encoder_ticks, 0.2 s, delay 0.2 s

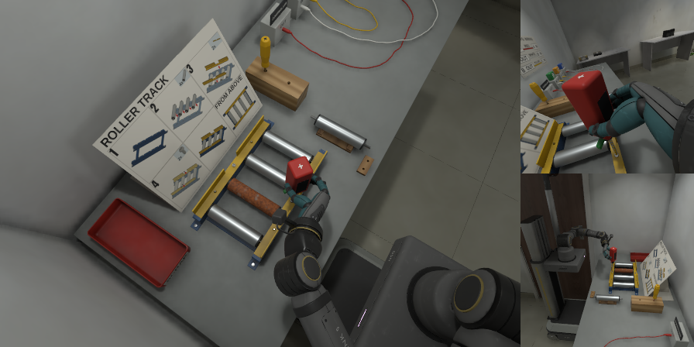R joints -94 95 -91 126 43 51 130, 442 -47 198, 71 -44 -55, -53 -85 -2, 37, tips 14 12 106, 19 61 106, 3 61 106. Torso joints 556. Base. Camera 402 176 813, 19 -30 -94, -84 -54 0
981,3129,1017,3478,2535,2623,3522,37,14,12,106,19,61,106,3,61,106,556,0,0,2048

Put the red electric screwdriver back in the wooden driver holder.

983,3119,997,3480,2524,2624,3507,22,15,30,104,18,50,104,4,54,104,557,0,0,2048
